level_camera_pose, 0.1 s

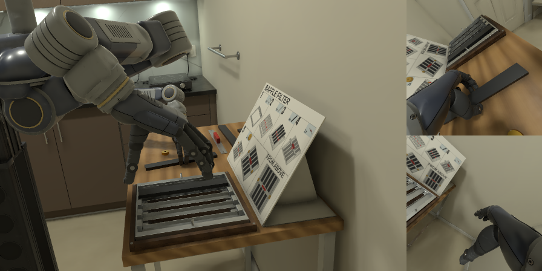R -73 233 491, 0 100 0, 99 0 17, 96, tips 15 -12 123, 21 106 124, 4 106 125, -13 107 122, -28 104 102. L -113 495 1141, 0 100 0, -29 0 96, 35, tips 15 -21 124, 24 -71 125, 6 -71 125, -10 -40 66, -21 -39 59. Base. Camera 1370, -2 34 94, 100 7 0
R482558373500600500599500517096t500500500i500500500m500500500r500500500l500500500 L472624535500600500471500596035t500500500i500500500m500500500r500500500l500500500 B500500500

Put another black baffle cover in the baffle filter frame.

L472624535500600500471500596017t500496500i500504500m500503500
